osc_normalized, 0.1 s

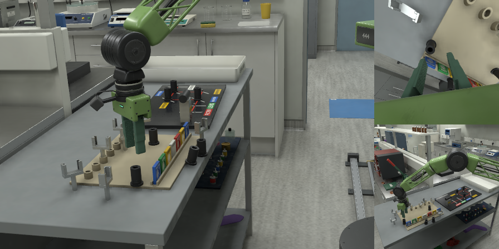R 1086 265 92, -1 0 -100, 22 -97 0, 45. Base. Camera 1347 1435 546, -30 -90 -32, -94 34 -6

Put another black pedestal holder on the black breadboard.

[0.012, 0.028, -0.037, -0.001, -0.006, -0.008, 0.14, 0.000, 0.000, 0.000]
